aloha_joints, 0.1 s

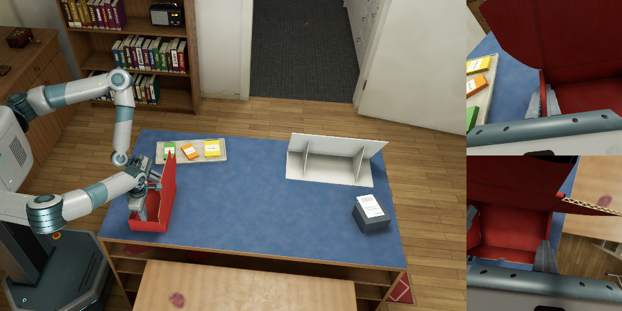R joints 104 17 -117 87 -74 69 -118, 649 -65 91, -1 -1 -100, 4 -100 1, 0. L joints 103 24 -141 117 -161 67 -49, 695 168 37, 79 2 -61, 3 -100 0, 10. Torso joints 725. Base. Camera 1117 -955 1429, -7 69 -72, 99 11 1
[1.795, 0.413, -2.465, 2.045, -2.812, 1.164, -0.850, 0.08, 1.818, 0.289, -2.047, 1.520, -1.292, 1.200, -2.062, 0.00, 0.725, 0.000, 0.000, 0.000]

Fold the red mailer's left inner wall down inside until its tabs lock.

[1.785, 0.381, -2.492, 2.048, -2.857, 1.212, -0.794, 0.07, 1.819, 0.303, -2.048, 1.526, -1.295, 1.194, -2.059, 0.00, 0.726, 0.000, 0.000, 0.001]
